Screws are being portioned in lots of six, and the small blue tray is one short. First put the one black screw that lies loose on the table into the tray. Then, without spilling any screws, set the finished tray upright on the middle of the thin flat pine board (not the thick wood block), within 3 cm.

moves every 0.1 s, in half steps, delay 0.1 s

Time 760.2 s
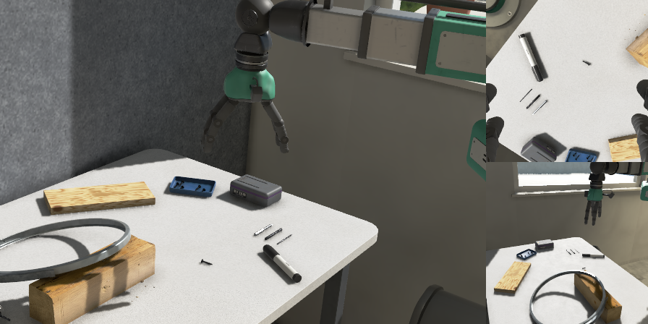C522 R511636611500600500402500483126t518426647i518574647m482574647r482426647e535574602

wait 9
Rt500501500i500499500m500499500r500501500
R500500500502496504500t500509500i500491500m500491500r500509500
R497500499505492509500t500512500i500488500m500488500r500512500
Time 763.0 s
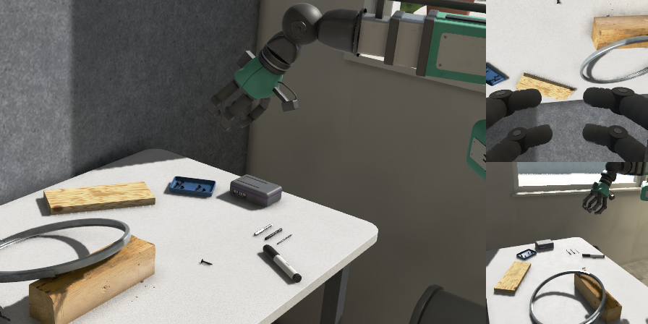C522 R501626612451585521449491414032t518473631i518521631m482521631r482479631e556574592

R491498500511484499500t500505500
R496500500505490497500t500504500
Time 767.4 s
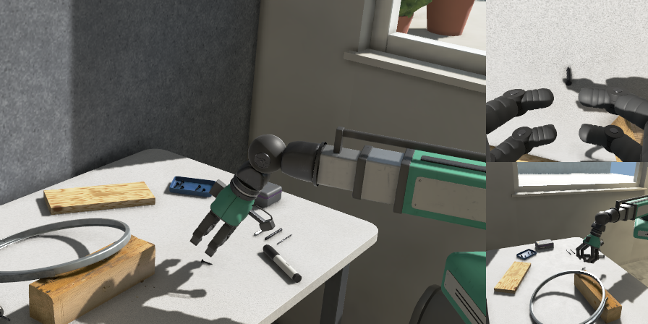C522 R496694613461591515465500407020t518482631i518517631m482518631r482483631e544638596

R484520504489494470500
R488514504491496473500
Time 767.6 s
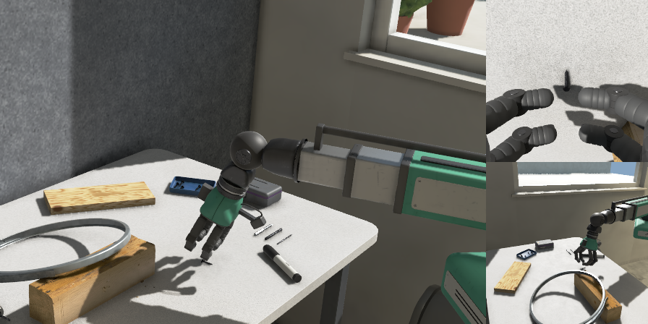C522 R494697613472595510467500406020t518482631i518517631m482518631r482483631e535638599

R494508501493498483500
R497504499497500490500
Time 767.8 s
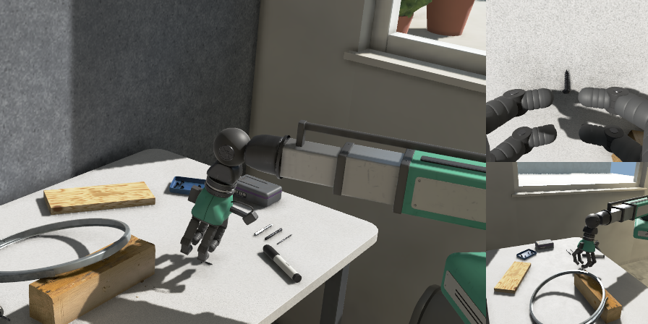C522 R493698613482598506468500405020t518482631i518517631m482518631r482483631e528638602

R500502500499500494500
hold
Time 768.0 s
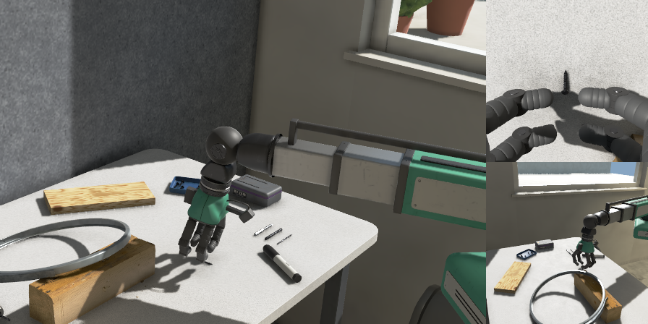C522 R493699613486599505469500405020t518482631i518517631m482518631r482483631e525638602

hold
hold
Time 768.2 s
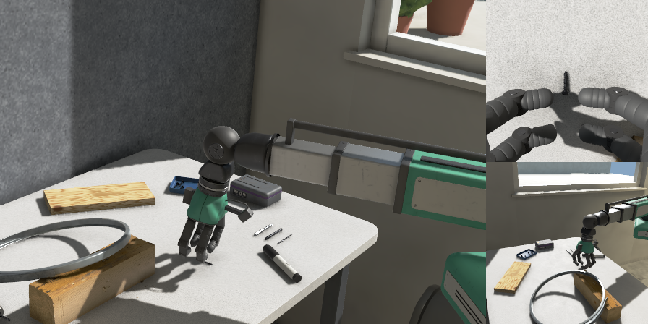C522 R493699613487599504469500405020t518482631i518517631m482518631r482483631e525638603

R500504500
R500512500e501514502
R500520500e501520502
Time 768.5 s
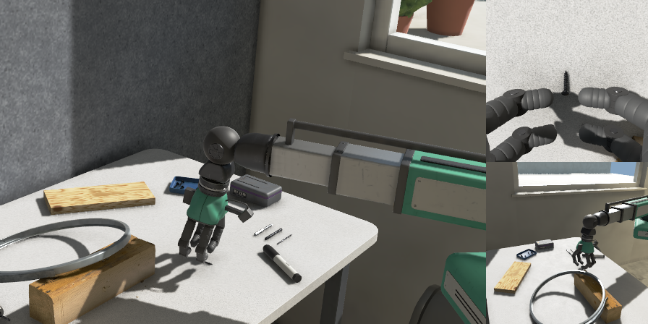C522 R493699613487599505469500405020t518482631i518517631m482518631r482483631e525638603

R500520500e500520500
hold
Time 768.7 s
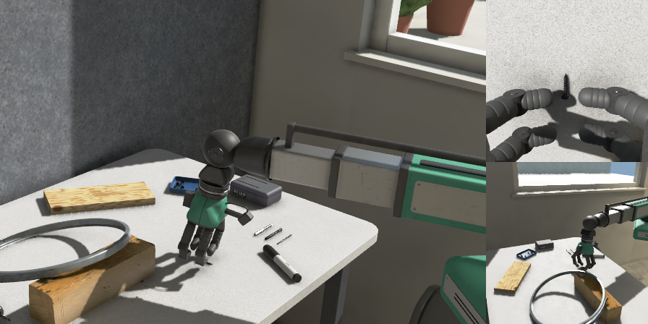C522 R493701613487599504469500405020t518482631i518517631m482518631r482483631e525640603

hold
hold
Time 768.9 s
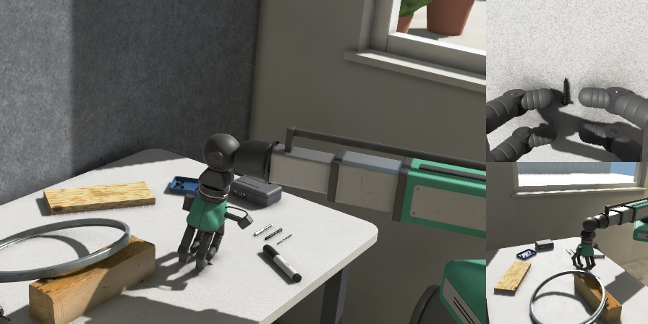C522 R493703613487599505469500405020t518482631i518517631m482518631r482483631e525642603

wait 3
R500502500
R500504500
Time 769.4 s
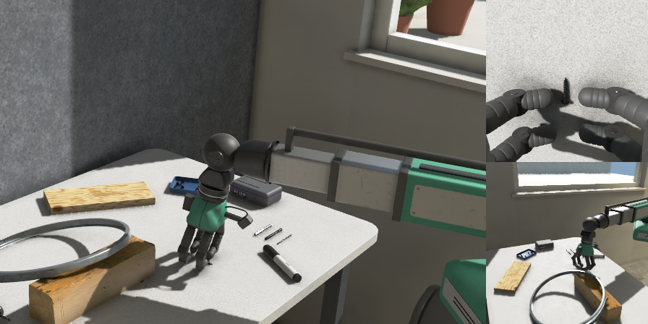C522 R493702613487599505469500405020t518482631i518517631m482518631r482483631e525642603

R500506500
R500506500
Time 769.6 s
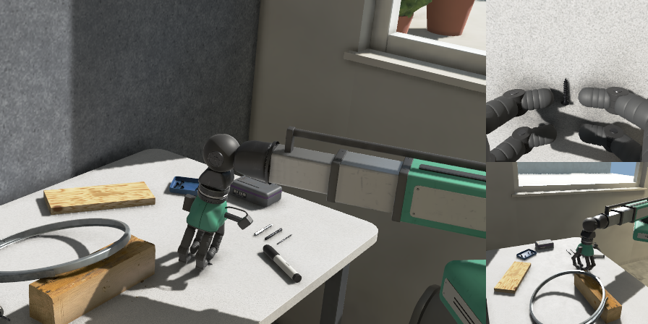C522 R493703613487599505469500405020t518482631i518517631m482518631r482483631e525642603

R500508500
R500510500
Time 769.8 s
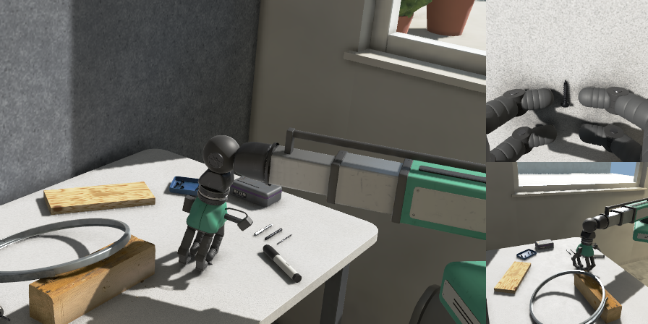C522 R493704613487599505469500405020t518482631i518517631m482518631r482483631e525643603

R500498500i500501501e500498500
hold
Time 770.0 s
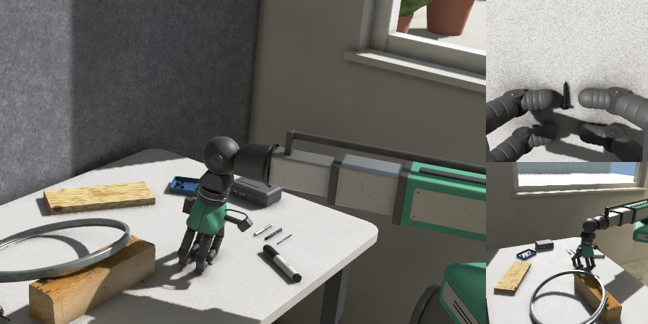C522 R493704613487599505469500405019t518483628i518517628m482518631r482483631e524644603

Ri500502503
Ri500500501
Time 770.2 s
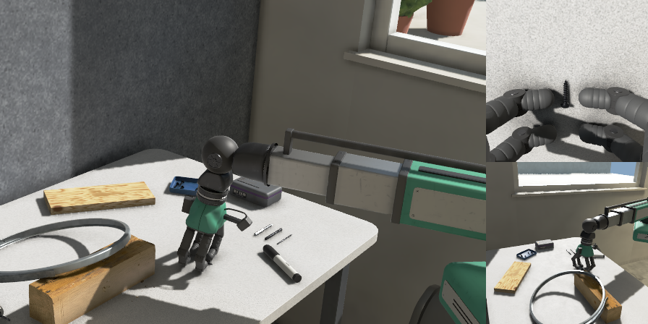C522 R493704613488599504469500405020t518482630i518518630m482518631r482483631e524643603

hold
Rt500505500i500495500m500495500r500505500
hold
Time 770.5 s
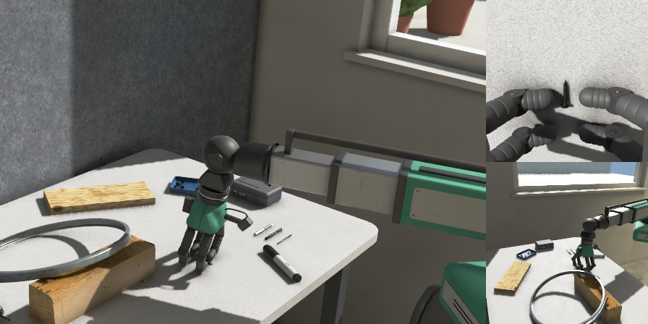C522 R493704613487599504469500405020t518482630i518518630m482518631r482483631e525643603

Rt500504500i500495500m500495500r500505500
Rt500503500i500495500m500495500r500505500
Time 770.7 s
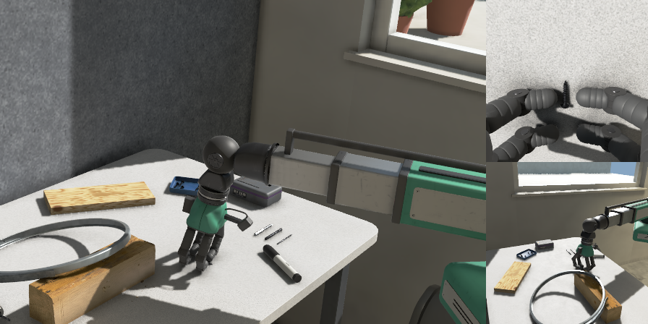C522 R493704613487599504469500405013t518486630i518515630m482515631r482486631e525643603

Rt500503500i500495500m500495500r500505500
Rt500503500i500495500m500495500r500505500
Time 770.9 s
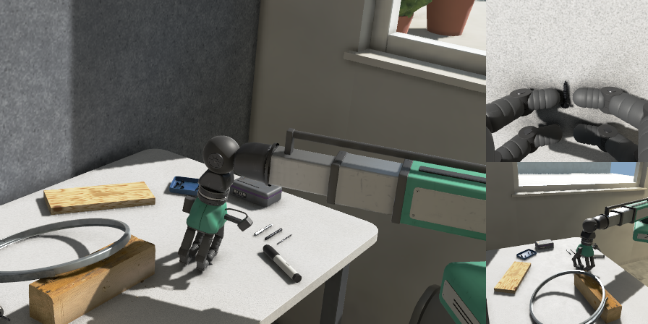C522 R493704613487599504469500405009t518487630i518512630m482512631r482488631e525643603

Rt500504500i500495500m500495500r500505500
Rt500504500i500495500m500495500r500505500
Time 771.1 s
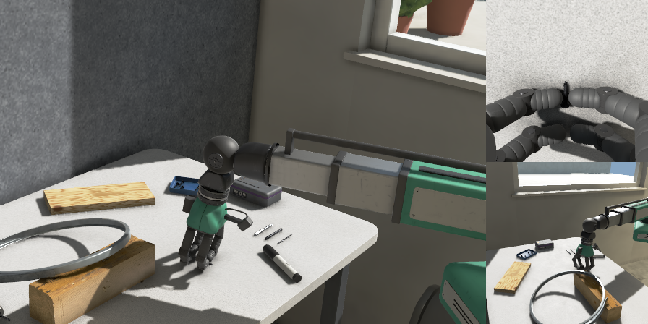C522 R493704613487599505469500405004t518489630i518509630m482509631r482491631e525643603

Rt500504500
Rt500500499i500499499m500498498r500502498
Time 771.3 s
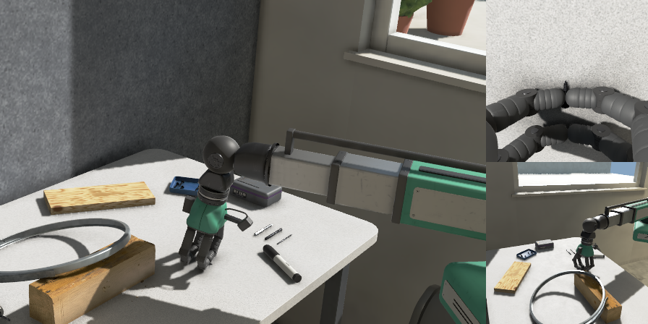C522 R493704613487599505469500405000t518492631i518507631m482507631r482493631e525643602

Rt500501498i500495497m500495496r500505496
Rt500502498m500494496r500506496
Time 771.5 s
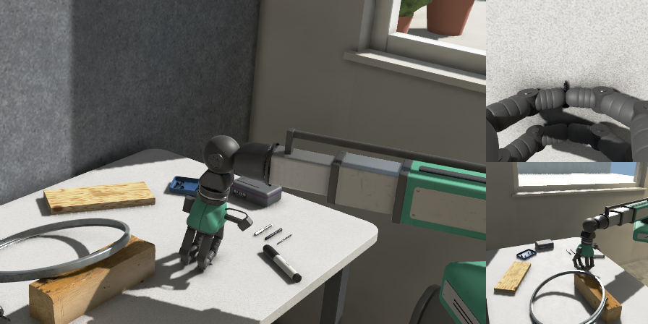C522 R493704613487599505469500405000t518492631i518507631m482507632r482494632e525643603

hold
R500500500501500502500t500503499
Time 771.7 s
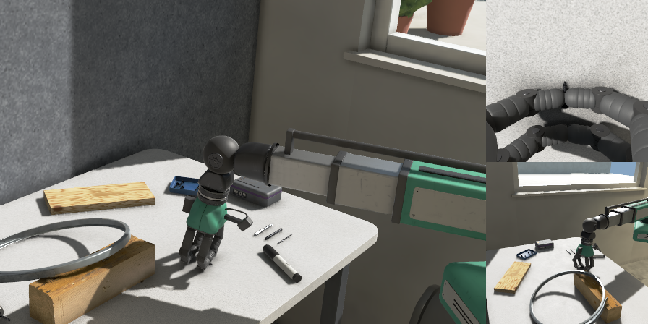C522 R493704613487599504469500405000t518492630i518506630m482506630r482494631e525643603

R500498500503500505500
R500496500505500513500
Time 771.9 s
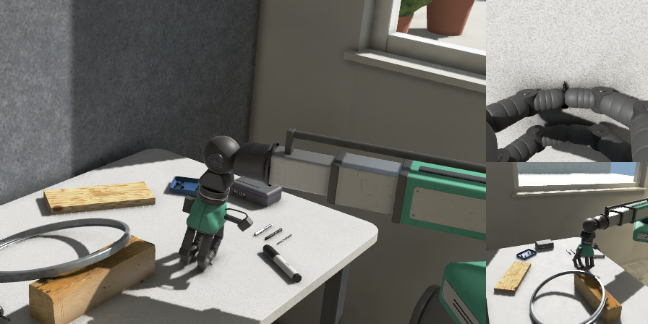C522 R493704613487599505469500405000t518492630i518506630m482506630r482494631e525643602

R501490502508500523500
R501484506510500531500
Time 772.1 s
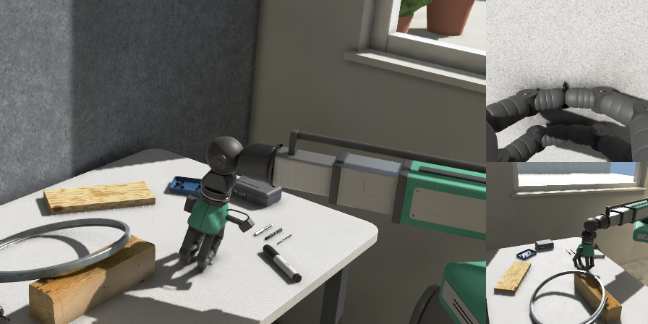C522 R493703613482598506469500405000t518492630i518506630m482506630r482494631e527643601

R502478517510498533500
R500474534512498532500
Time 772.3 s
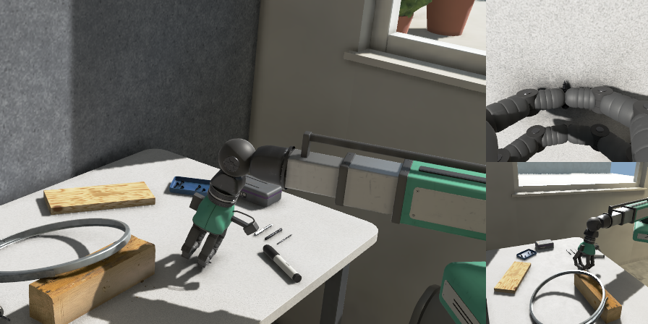C522 R492701614471595510469500405000t518492630i518506630m482506630r482494630e534643600

R498470557511496530500
R499470575508494528500
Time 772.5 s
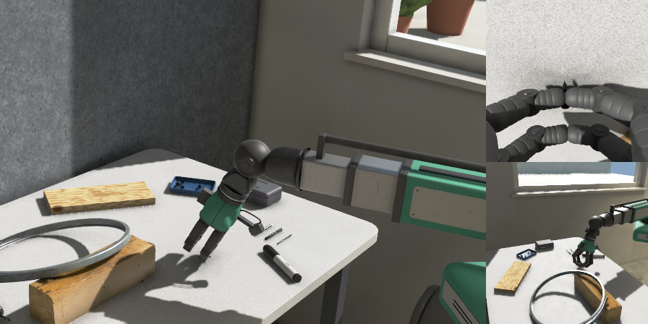C522 R492698618459590514469501405000t518492630i518506630m482506630r482494631e541643601

R498474587508494523500
R496478592505494518500
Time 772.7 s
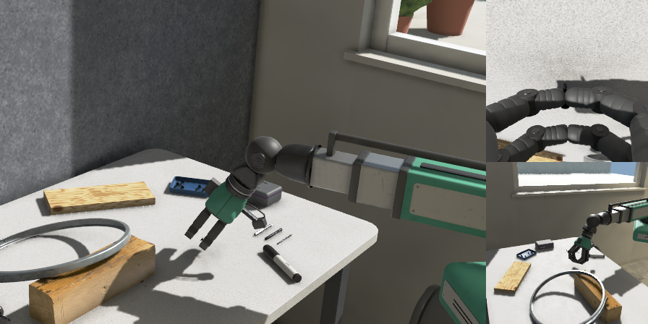C522 R492695626450585515472500404000t518492630i518506630m482506630r482494630e546643607

R494484596504494512500
R495488598503494510500
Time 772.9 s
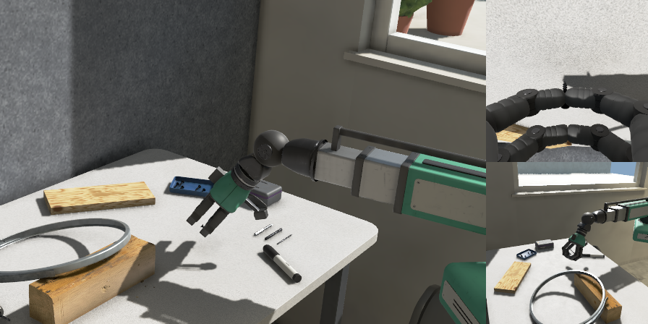C522 R491693636443581515474500403000t518492630i518506630m482506630r482494630e548643615

R494492596501494506500
R495496598502494504500
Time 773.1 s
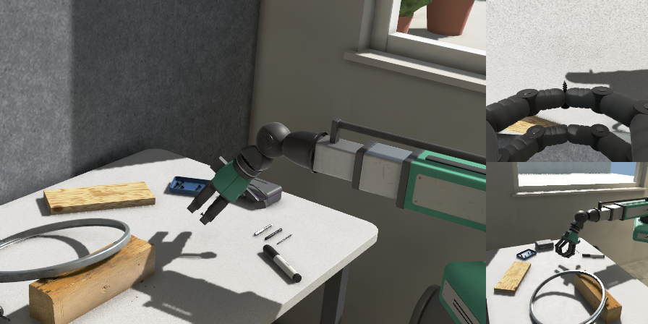C522 R490691647440579515477500403000t518492630i518506630m482506630r482494630e549643625

R495500598501494502500
R494500596500494500500
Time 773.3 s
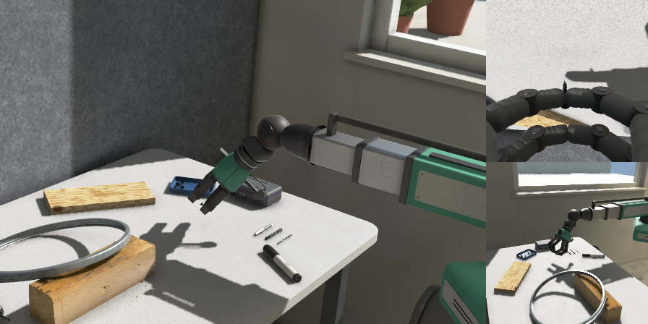C522 R489691658439578513479500402000t518492630i518506630m482506630r482494630e548643636

R494500596500494500500
R494500596500494500500
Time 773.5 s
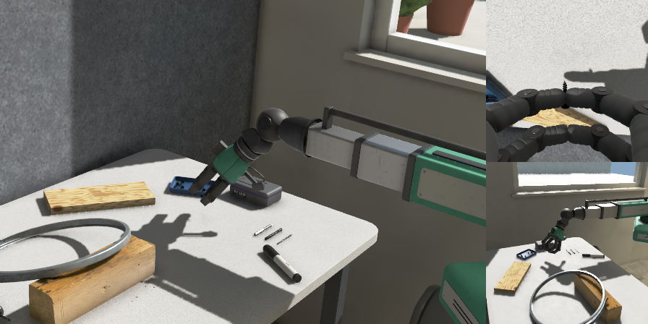C522 R489691669438578512482500402000t518492630i518506630m482506630r482494630e547643646

R495500598500494500500
R495500593500494500500
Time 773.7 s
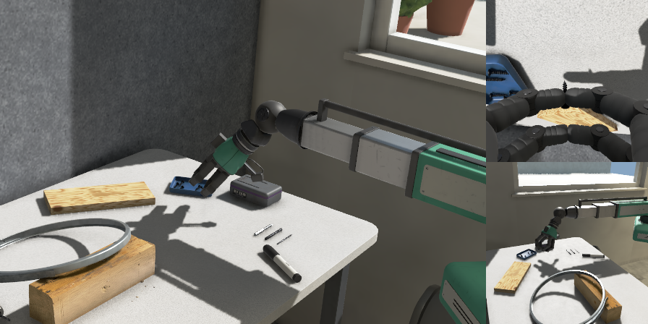C522 R488690680438578510484500401000t518492630i518506630m482506630r482494630e545643657

R496500583500494500500
R497500567
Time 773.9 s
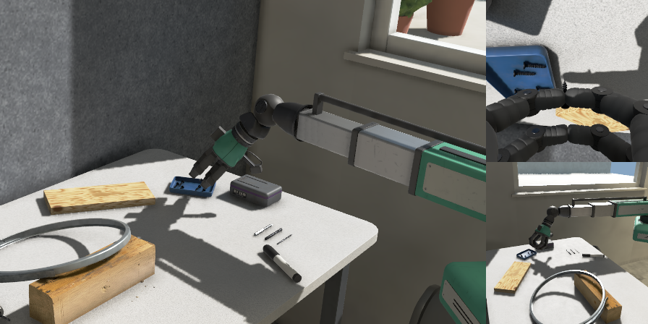C522 R487690690438578508487500401000t518492630i518506630m482506630r482494630e544643668

R497500547502498499500
R497500524
